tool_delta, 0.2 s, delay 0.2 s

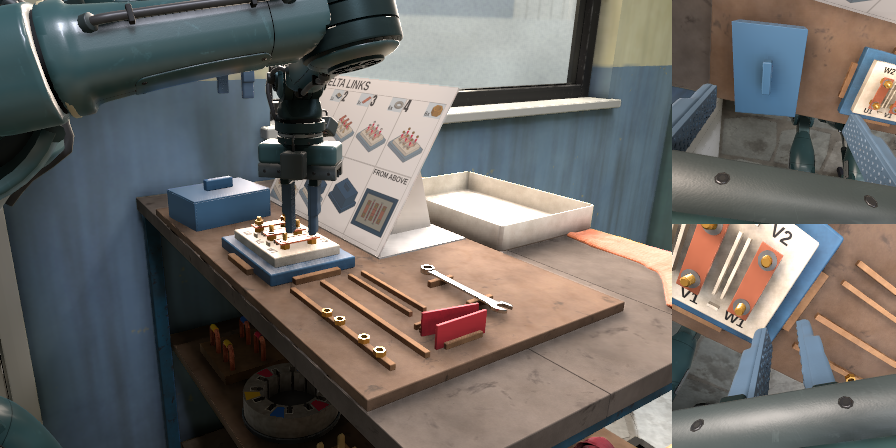R -49 257 789, 0 100 0, 98 0 -22, 23. L -190 90 1097, 0 100 0, 53 0 -85, 110. Base. Camera 355, 0 31 95, 100 0 0

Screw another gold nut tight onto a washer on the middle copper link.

R459521503500500464500 B500500500
